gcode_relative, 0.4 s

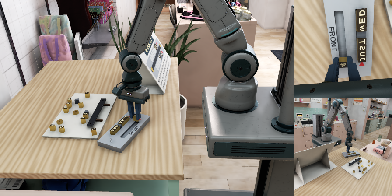R 432 51 56, 0 0 -100, 93 -37 0, 17. Base. Camera 253 916 629, 13 -86 -49, -99 -11 -6

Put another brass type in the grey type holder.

G91 G1 X-0.3 Y0.4 Z-10.0 A0.0 B0.0 C0.0 S9.9
